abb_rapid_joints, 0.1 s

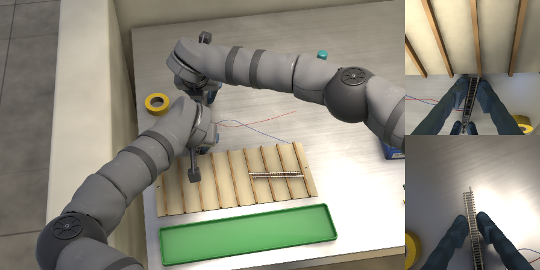R joints 82 -5 -98 30 -140 91 51, 758 -87 28, 30 -30 -91, -61 -79 6, 14. L joints 83 22 -100 86 -127 63 -165, 641 2 20, 35 -28 -89, 62 78 0, 14. Camera 38 333 956, 53 -30 -79, -52 -85 -2
T_ROB_R: MoveAbsJ [82.4,-5.0,-98.5,30.4,-139.5,91.1,50.6], vmax, fine, tool0;
T_ROB_R: g_MoveTo 14.3;
T_ROB_L: MoveAbsJ [83.2,22.2,-99.8,85.8,-126.7,63.2,-164.9], vmax, fine, tool0;
T_ROB_L: g_MoveTo 14.2;

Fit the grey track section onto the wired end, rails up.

T_ROB_R: MoveAbsJ [81.7,-5.8,-97.4,27.5,-138.2,90.5,48.5], vmax, fine, tool0;
T_ROB_R: g_MoveTo 7.3;
T_ROB_L: MoveAbsJ [83.6,21.4,-100.0,84.3,-124.8,64.1,-167.2], vmax, fine, tool0;
T_ROB_L: g_MoveTo 7.2;
